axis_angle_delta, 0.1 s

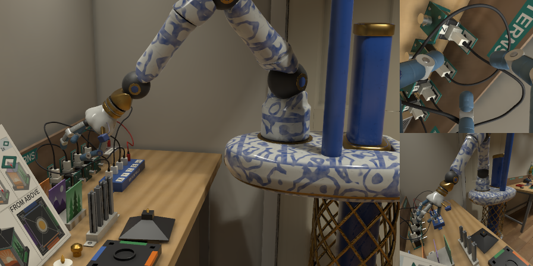R 628 192 150, 71 3 -70, 70 0 71, 56, tips 0 -36 147, 31 18 146, -31 18 147. Base. Camera 66 1374 510, 17 -95 -25, -98 -18 0

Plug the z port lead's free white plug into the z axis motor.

position: -4.4 -0.5 3.2; rotation: -0.53 0.50 -0.69 0.2; gripper: 5.7; thumb: 0.0 0.0 0.0; index: 0.0 0.0 0.0; middle: -0.1 0.0 -0.1
base: 0.0 0.0 0.0
